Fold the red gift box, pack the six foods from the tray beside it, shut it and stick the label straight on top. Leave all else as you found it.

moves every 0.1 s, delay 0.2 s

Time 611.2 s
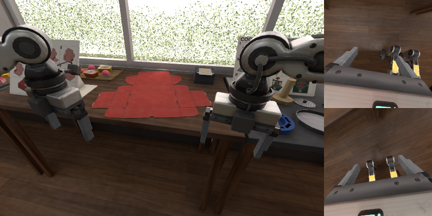C535 R541572308500600500593500462110e597513263 L440570320500600500592500462110e382532281 E522534

hold
R500498500 L500498500e500498500
R500493500e500493500 L500493500e500493500
R500486500e500486500 L500486500e500486500
R500480500e500480500 L500480500e500484501
R500475500e500477500 L500475500e502489505
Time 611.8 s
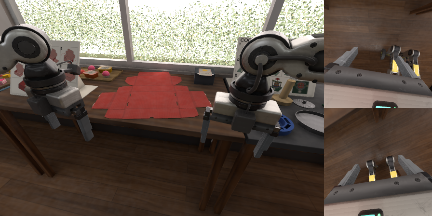C535 R541572308500600500593500462110e597514263 L440570320500600500592500462110e382533281 E522534

R500474500e500477499 L500474500e503494507
R500478500e500480500 L500479500e502489504
R500481500e500481500 L500481500e500483501
R500481500e500481500 L500481500e500480500
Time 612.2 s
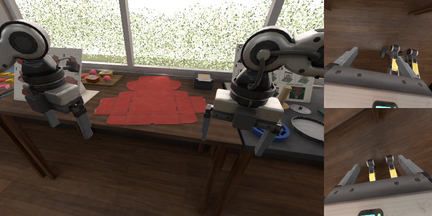C535 R541570308500600500593500462110e597514263 L440568320501600500592500462110e382537283 E522534

R500482500e500481500 L500481500e500479499
R500482500e500481500 L500482500e500480499
R500482500e500481500 L500482500e500480500
R500481500e500481500 L500481500e500482501
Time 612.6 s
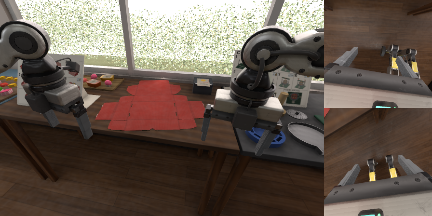C535 R541570308500600500593500462110e597514263 L440569320500600500592500462110e382537283 E522534

R500481500e500481500 L500481500e500480500
R500481500e500481500 L500481500e500480500
R500483500e500482500 L500483500e499477498
R500488500e501484501 L500488500e497467493
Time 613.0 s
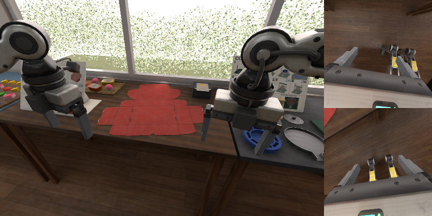C535 R541570308500600500593500462110e597514263 L440569320500600500592500462110e382537283 E522534

R500495500 Le498476494
hold
L500500500
hold
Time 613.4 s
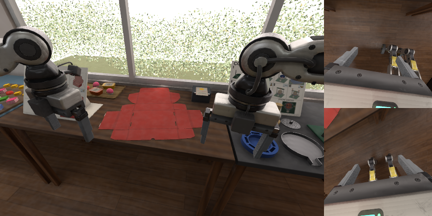C534 R541573308500600500593500462110e597514263 L440571320500600500593500462110e381532281 E522534

hold
B500500501
B502500507
B505500518
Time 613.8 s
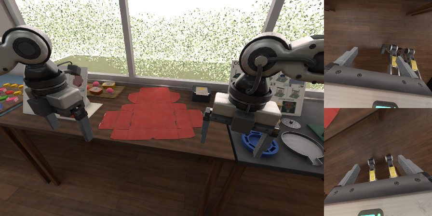C535 R541572308500600500593500462110e597514263 L440571320500600500592500462110e381532281 E522534

B509500532
R499500501 B512501544
L499500500 B515501554
B517501563
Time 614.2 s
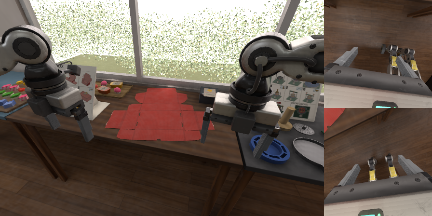C535 R541572308500600500593500462110e597514261 L440571320500600500592500462110e382532283 E522534

B518501570
B519501574
R499500500 B520501575
B520501574
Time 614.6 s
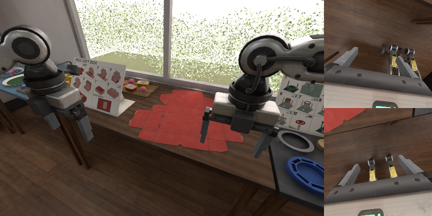C535 R540572308500600500593500462110e598514259 L440570320500600500592500462110e383531283 E522534

B519501571
B517501565
B515501557
B513501547
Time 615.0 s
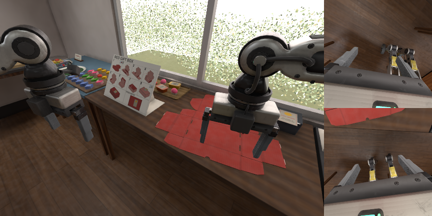C535 R540572308500600500593500462110e597514260 L440571320501600500592500462110e383531283 E522534

B510501536
B506500523
R501499499 B503500510
L501500500 B506500499
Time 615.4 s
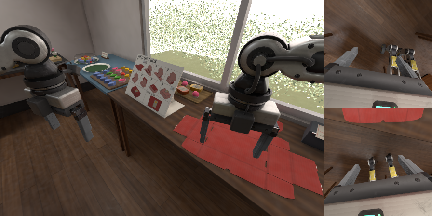C535 R540572308500600500593500462110e597514262 L440571320501600500592500462110e382531281 E522534

B517500491
B530499484
B542499479
R502501501 L502500501 B552499475
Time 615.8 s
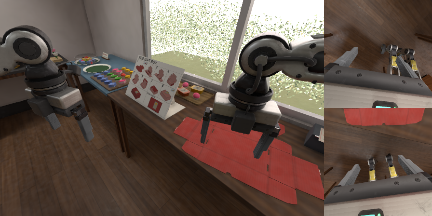C534 R541572308500600500593500462110e596514263 L440571320501600500592500462110e381533280 E522534

R501501500 B559499472
B562498470
B562498469
B560498470
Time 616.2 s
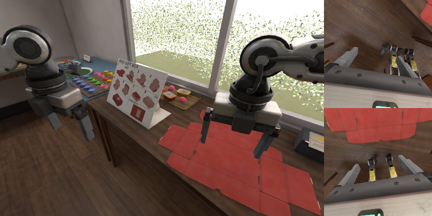C535 R541572308500600500593500462110e595514261 L441571320501600500592500462110e380534278 E522534

B556499472
B548499476
B538499481
R499499499 L499499498 B526499487
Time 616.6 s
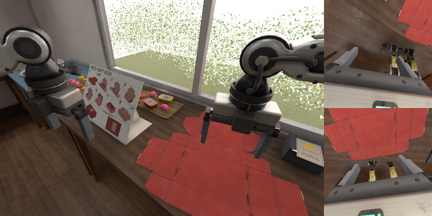C535 R541572308500600500593500462110e596514261 L441571320500600500592500462110e380534278 E522534

B513500493
hold
hold
hold
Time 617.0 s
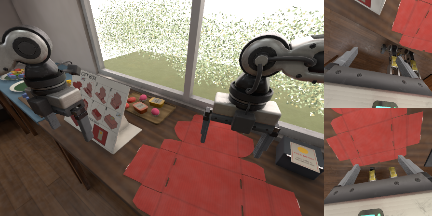C535 R541572308500600500593500462110e597514263 L440571320500600500593500462110e381533281 E522534

hold
hold
hold
E497503
E483519
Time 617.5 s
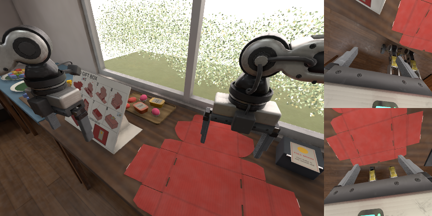C535 R541572308500600500593500462110e597514263 L440571320500600500592500462110e382533282 E522534

E462543
E448560
E450557
hold
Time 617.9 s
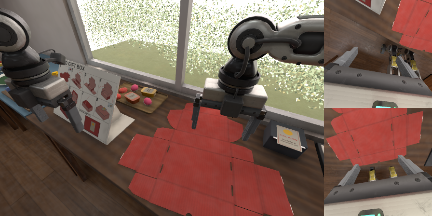C540 R533570312500600500596500471110e593511272 L432568315500600500596500470110e377531271 E517540

hold
hold
hold
hold
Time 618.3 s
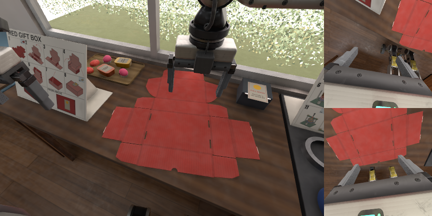C550 R521566318500600500599500484110e586508287 L421565306500600500599500484110e372527255 E508549

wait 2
R510519511
R519538521
R523546525
R522543524
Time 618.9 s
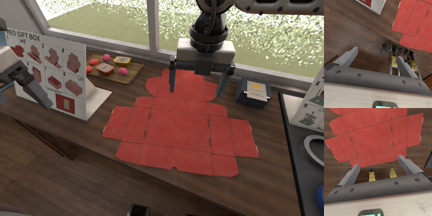C550 R524572321500600500599500485110e587510287 L421565306500600500599500484110e372527255 E508550

R521542524
R521541524
R519538521
R517533518
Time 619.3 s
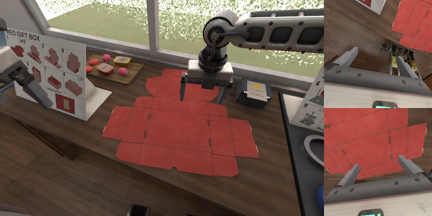C550 R533591331500600500599500485110e589521289 L420565306500600500599500484110e372527255 E508550

R512524514
R508515509
R504507504
hold
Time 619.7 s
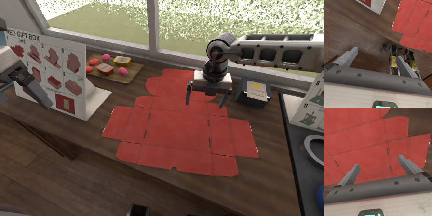C550 R539603338500600500599500485110e589529289 L420565306500600500599500484110e372527255 E508550

hold
hold
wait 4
L500501502501500500500
L501502506503499500500
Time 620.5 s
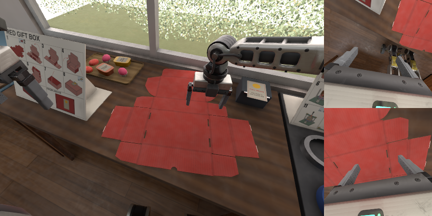C550 R540604339500600500599500485110e589530289 L420565306500600500599500484110e372527255 E508550

L501503509505499500500
L501504513507499500500
L501505517508499500500
L502506522510499500500
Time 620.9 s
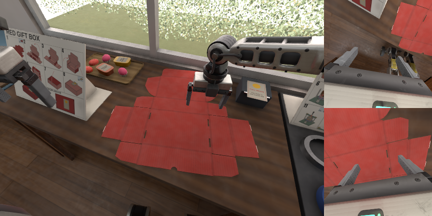C550 R540604339500600500599500485110e589530289 L421566309500600506599500486110e372527255 E508550

L503506525513499500500
L504505528515500500500
L504502531517500500500
L506501534519501500500
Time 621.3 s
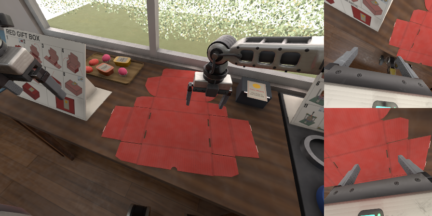C550 R540604339500600500599500485110e589530289 L422568318500598522599503487110e372529256 E508550

L508499535520503500500
L511496536522505500500
L514492536524506500500e500503502
L518488535524508499500
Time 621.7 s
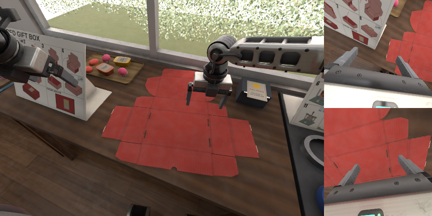C550 R540604339500600500599500485110e589530289 L425568333502588548599506485110e372532257 E508550

L523484532525511499500
L528482528526514500500e500503503
L534479522526517500500e500499504
Re499497500 L540477514526519500500e501501504
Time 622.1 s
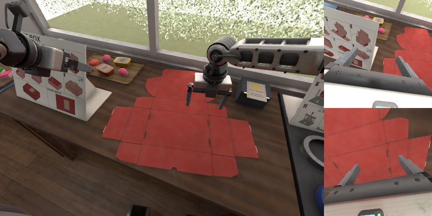C550 R540605339500600500599500485110e589531289 L433564347511565575596512475110e373536259 E508550

L545477505526522501500
L550478496525525501500
L555481485524527502500e502507505
L558484475524530503500e503508506
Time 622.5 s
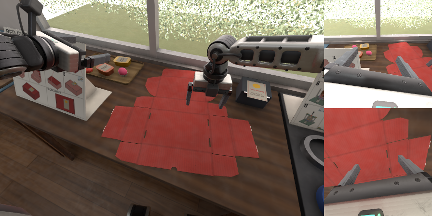C550 R540604339500600500599500485110e589529290 L451553352536533587585527455110e374537261 E508550

L562487464523533504500e504509509
L564491453524536505500e506512512
L565492443527539506500
L564497434529541508500
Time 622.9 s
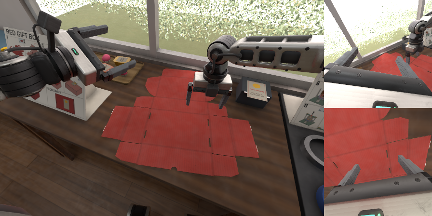C550 R540604339500600500599500485110e589529290 L477547339572508569557550435110e375541263 E508550

R500501500 L559503428532542508500
L550510424534542508500e521524529
L538520423535541509500e524524528
L527529426535540510500e526519529
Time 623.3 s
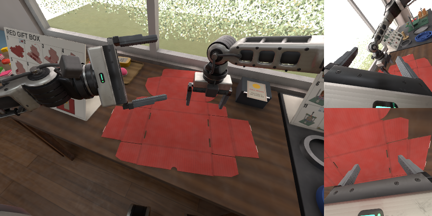C550 R540605339500600500599500485110e589529290 L503547310599498515510583445110e380548273 E508550

L517537432535539510500e528515529
L508544442535538511500e530512529
L499548453535536512500e530509527
L493550465534534512500e529508524
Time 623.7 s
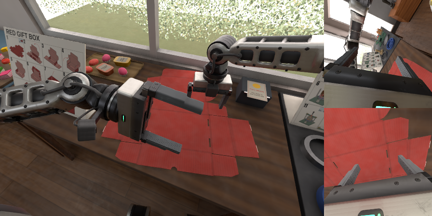C550 R540604339500600500599500485110e589529290 L513561279590519460479598499110e391557285 E508550

L488550477532531512500e530504522
L486547489531529513500e530500522
L485543499530526513500e530500519
L485537507529524512500e528500516
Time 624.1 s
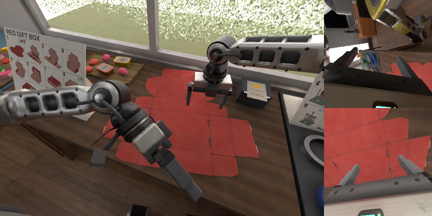C550 R540604339500600500599500485110e589529290 L509583265558558442477579556110e404560295 E508550

L486532513527521512500e527498515
L488525518525518512500e526497514
L490519520523516511500e524497511
L492514521521514510500e521498509
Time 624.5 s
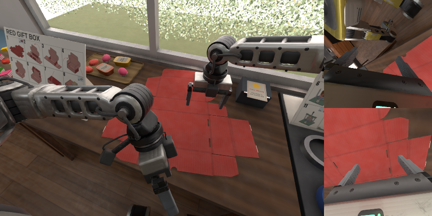C550 R540604339500600500599500485110e589529290 L503598269527587459492545589110e416560302 E508550

L493510520519512508500e519497507
L495507518516510507500e516496507
L496504516514508506500e515496505
L497502514511506505500e513497503
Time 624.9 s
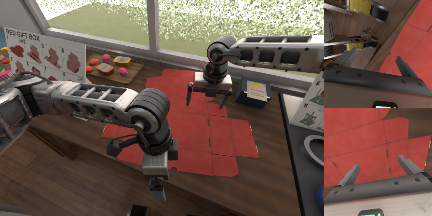C550 R540604339500600500599500485110e589529290 L500604278508598484507516599110e425559306 E508550

L498500510508504504500e509497503
L499500507505502503500e506499502
L500500503503501501500
L500500501
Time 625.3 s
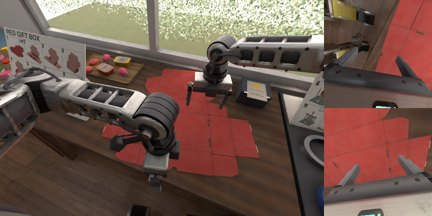C550 R540604339500600500599500485110e589529290 L499604284501600498514501599110e430558308 E508550

hold
hold
R500519500 L501507500500500500472
R499538500 L502514499500500500460
R499546501 L502516499500500500460
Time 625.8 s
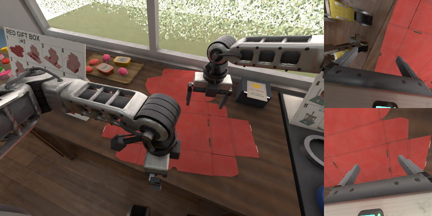C550 R540604339500600500599500485110e589529290 L499604284500600500515500599110e431558308 E508550

R499542501 L502515499500500500460
R500532500 L503516499500500500460
R500521500 L503516499500500500460
R500515500 L502516499
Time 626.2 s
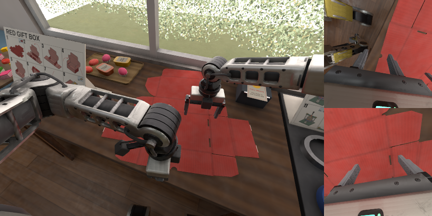C550 R540622339500600500599500485110e586539291 L500611284500600500515500599041e432561307 E508550

R500516500 L502515499
R500517500 L502509501
L501503501
hold
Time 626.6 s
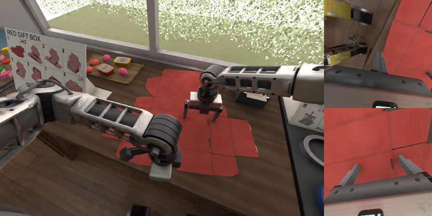C550 R540626340500600500599500485110e584542292 L501618284500600501515499599000e432564307 E508550

hold
hold
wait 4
L501501503
L501501504
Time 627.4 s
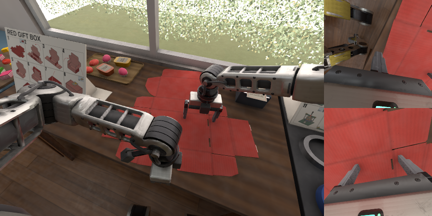C550 R540626340500600500599500485110e584542292 L501618284500600501515499599000e432564307 E508550

hold
hold
hold
L500513503
L500524505
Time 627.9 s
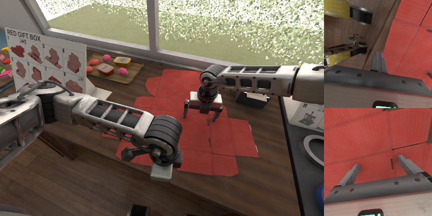C550 R540626340500600500599500485110e584542292 L501618284500600500515499599000e432564307 E508550

L500522504
L500514504
L501508506
L501504508
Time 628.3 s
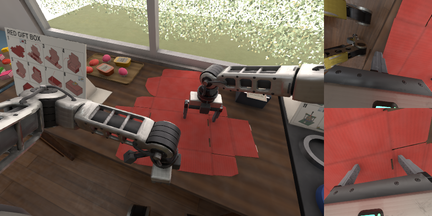C550 R540626340500600500599500485110e584542292 L501625285500600500515500599000e432567305 E508550

L501501507
L501500507
L501497507500500500500
L501494507
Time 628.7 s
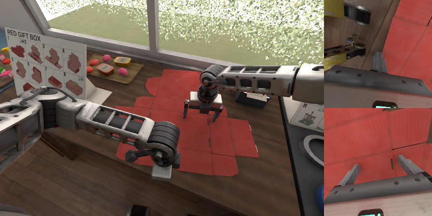C550 R540626340500600500599500485110e584542292 L501627287500600500515500599000e432567305 E508550

L501490508
L501487509
L502484511
L502482513
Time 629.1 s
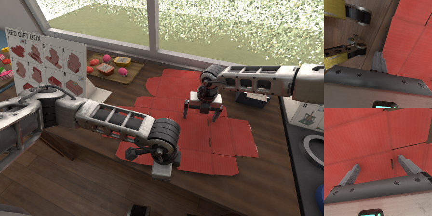C550 R540626340500600500599500485110e584542292 L501625287500600498516502599000e432566306 E508550

L503481516
L503481520503500500500
L504483526507500499500
L505487533511499498500
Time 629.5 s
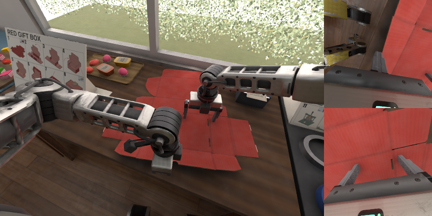C550 R540626340500600500599500485110e584542292 L502618289500600498516502599000e432563307 E508550

L506495538514499498500
L506504541515499498500
L505508538515500498500
L505508535514500498500
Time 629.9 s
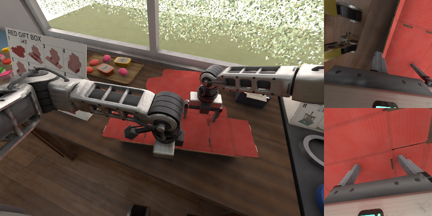C550 R540626340500600501599500485110e584542292 L503611299501599511515489598000e432558310 E508550

L504513532513500498500
L504516528511500498500
L502512518
L501506508502500500500
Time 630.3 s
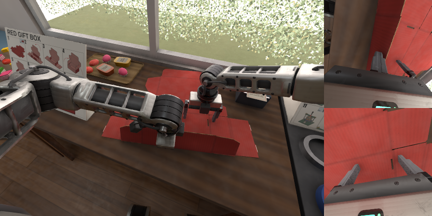C550 R540626340500600500599500485110e584542292 L506614313505595530515469594000e432557310 E508550

hold
L500502504
hold
hold
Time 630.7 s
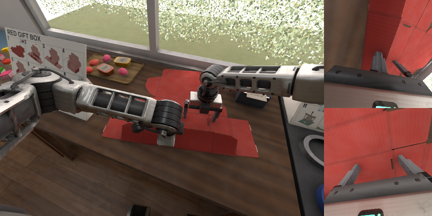C550 R540626340500600500599500485110e584542292 L506617316506593536515464592000e432558309 E508550

hold
L484491493497505502500
L468481482495510505500
L459484477493513506500
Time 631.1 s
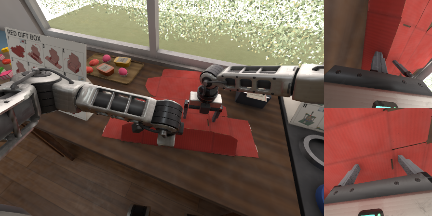C550 R540626340500600500599500485110e584542292 L506617317506593535515464592000e432558309 E508550

L458493477492514506500
L458502477490515505500
L457509478490515505500
L458514483491516505500
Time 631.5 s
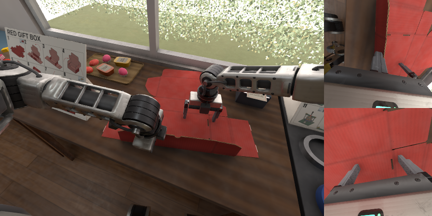C550 R540626340500600500599500485110e584542292 L491611307504596526533474591000e418552307 E508550

L461518492492516504500
L470519505493515504500
L479518517495515503500
L489511526498515502500
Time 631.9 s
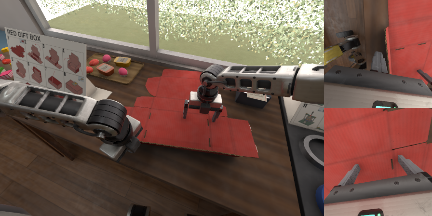C550 R540626340500600500599500485110e584542292 L473616300502599513555488582000e401549298 E508550

L496503530500516502500
L502498531500517502500
L506496530500518502500
L510496528500518502500e514492513
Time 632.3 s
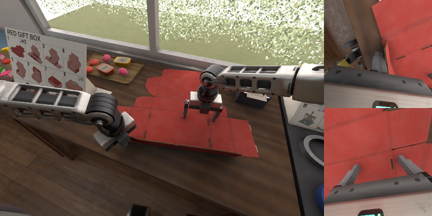C550 R540626340500600500599500485110e584542292 L467620309501600509573493568000e397546296 E508550

L514497526500518501500e517493514
L518498521500518501500
L521499516500518502500
L525498512500518502500
